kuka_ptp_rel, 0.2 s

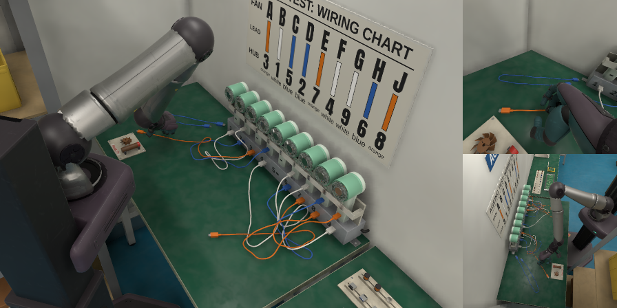R joints 36 70 36 113 12 -39 -11, 553 33 43, 19 41 -89, 91 -42 0, 14, tips 17 27 106, 18 67 107, 6 44 75, -10 40 66, -21 39 60. Torso joints 778. Base. Camera -459 -472 901, 73 17 -66, 24 -97 1

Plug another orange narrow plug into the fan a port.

PTP_REL {A1 -1.57, A2 0.98, A3 0.21, A4 -3.69, A5 -5.46, A6 7.70, A7 -2.85}
GRIP(13.6)
